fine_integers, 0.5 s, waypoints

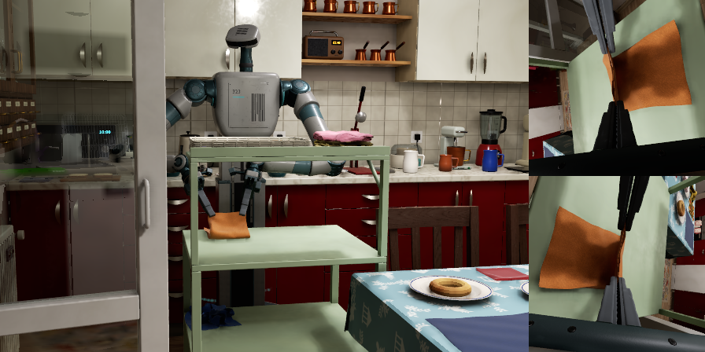R 564 -222 885, 63 36 -69, 74 0 68, 2. L 563 -102 884, 64 -31 -70, -74 0 -68, 2. Base. Camera 2793 -467 1301, -97 20 -12, 20 98 1
56357,-22232,88465,17449,20160,10775,228,56284,-10157,88443,-17537,19878,-10237,228,0,0,0

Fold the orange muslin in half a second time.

50937,-22238,85828,16423,19499,11491,0,50793,-10192,85814,-16603,19216,-10984,0,-4,-2,3
